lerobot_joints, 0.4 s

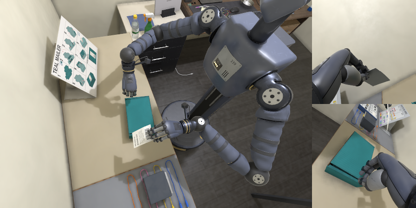R joints 39 40 -39 98 76 -76 -37, 514 -155 952, 0 0 -100, 28 96 0, 2, tips 15 36 124, 21 56 125, 4 51 125, -13 51 122, -28 53 110. L joints 33 49 -66 128 -46 -59 90, 536 122 1074, 84 -16 -52, -51 9 -85, 0, tips 15 -39 124, 21 -48 125, 4 -51 125, -12 -47 121, -28 -49 109. Torso joints 771. Base. Camera 669 267 1747, -28 -35 -90, -90 42 12
{"right_j1.pos": 38.9, "right_j2.pos": 39.6, "right_j3.pos": -38.9, "right_j4.pos": 98.5, "right_j5.pos": 76.3, "right_j6.pos": -75.5, "right_j7.pos": -37.3, "right_grip.pos": 3, "right_thumb_x.pos": 15.3, "right_thumb_y.pos": 35.8, "right_thumb_z.pos": 124.2, "right_index_x.pos": 20.6, "right_index_y.pos": 55.8, "right_index_z.pos": 125.2, "right_middle_x.pos": 4.3, "right_middle_y.pos": 50.8, "right_middle_z.pos": 125.4, "right_ring_x.pos": -13.0, "right_ring_y.pos": 51.0, "right_ring_z.pos": 121.9, "right_little_x.pos": -27.8, "right_little_y.pos": 53.5, "right_little_z.pos": 109.6, "left_j1.pos": 32.6, "left_j2.pos": 49.2, "left_j3.pos": -66.1, "left_j4.pos": 128.2, "left_j5.pos": -46.2, "left_j6.pos": -59.5, "left_j7.pos": 90.3, "left_grip.pos": 0, "left_thumb_x.pos": 14.6, "left_thumb_y.pos": -38.7, "left_thumb_z.pos": 124.0, "left_index_x.pos": 21.1, "left_index_y.pos": -48.2, "left_index_z.pos": 124.8, "left_middle_x.pos": 4.3, "left_middle_y.pos": -51.2, "left_middle_z.pos": 124.7, "left_ring_x.pos": -11.7, "left_ring_y.pos": -47.2, "left_ring_z.pos": 121.0, "left_little_x.pos": -28.0, "left_little_y.pos": -48.7, "left_little_z.pos": 109.4, "t1.pos": 771.4, "forward.pos": 0.0, "left.pos": 0.0, "turn_left.pos": 0.0}

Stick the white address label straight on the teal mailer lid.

{"right_j1.pos": 39.9, "right_j2.pos": 39.1, "right_j3.pos": -39.1, "right_j4.pos": 97.0, "right_j5.pos": 77.4, "right_j6.pos": -76.5, "right_j7.pos": -39.5, "right_grip.pos": 0, "right_thumb_x.pos": 15.3, "right_thumb_y.pos": 43.6, "right_thumb_z.pos": 124.3, "right_index_x.pos": 20.5, "right_index_y.pos": 50.8, "right_index_z.pos": 125.2, "right_middle_x.pos": 4.3, "right_middle_y.pos": 50.9, "right_middle_z.pos": 125.3, "right_ring_x.pos": -13.0, "right_ring_y.pos": 50.9, "right_ring_z.pos": 121.9, "right_little_x.pos": -27.7, "right_little_y.pos": 53.0, "right_little_z.pos": 109.5, "left_j1.pos": 30.5, "left_j2.pos": 32.9, "left_j3.pos": -73.1, "left_j4.pos": 121.3, "left_j5.pos": -55.5, "left_j6.pos": -64.2, "left_j7.pos": 85.6, "left_grip.pos": 0, "left_thumb_x.pos": 16.8, "left_thumb_y.pos": -51.8, "left_thumb_z.pos": 119.9, "left_index_x.pos": 20.4, "left_index_y.pos": -43.0, "left_index_z.pos": 122.8, "left_middle_x.pos": 4.5, "left_middle_y.pos": -46.8, "left_middle_z.pos": 122.2, "left_ring_x.pos": -11.7, "left_ring_y.pos": -47.1, "left_ring_z.pos": 121.0, "left_little_x.pos": -27.9, "left_little_y.pos": -48.6, "left_little_z.pos": 109.4, "t1.pos": 770.0, "forward.pos": 0.0, "left.pos": 0.0, "turn_left.pos": 0.0}
